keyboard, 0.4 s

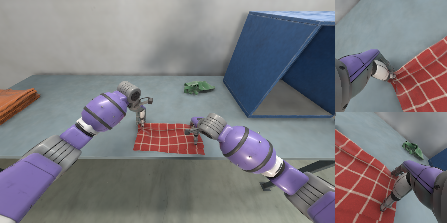R 135 492 335, 0 100 1, 0 -1 100, 96, tips 15 -10 124, 21 102 125, 4 106 125, -13 102 122. L -136 475 380, 0 91 -41, 0 -41 -91, 0, tips 17 -43 124, 21 -54 127, 4 -46 125, -13 -47 122. Base. Head 0 45. Camera 1306, 0 71 71, 100 0 0

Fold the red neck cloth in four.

R> x23 thumb 0 7 1 index 0 -5 0 middle 0 -6 0 ring 0 -3 0
